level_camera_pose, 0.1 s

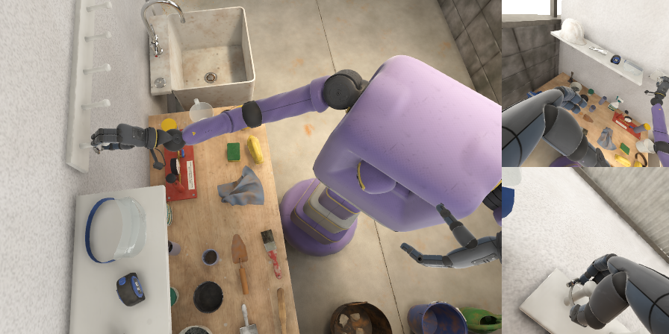R -422 790 336, -98 13 -13, -13 -99 -2, 35, tips 17 14 105, 26 65 106, 7 65 106. L 349 613 73, -43 61 67, 55 -41 73, 83, tips 17 11 104, 26 -92 107, 7 -92 107. Camera 1463, 0 95 32, 100 0 0
R395697334402513487487401498035t500500500i500500500m500500500 L587653268457561567555459573083t500500500i500500500m500500500

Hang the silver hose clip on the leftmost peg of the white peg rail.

R393699334402513487487401498020t500507499i500495499m500498500 L587653268457561567555460573083
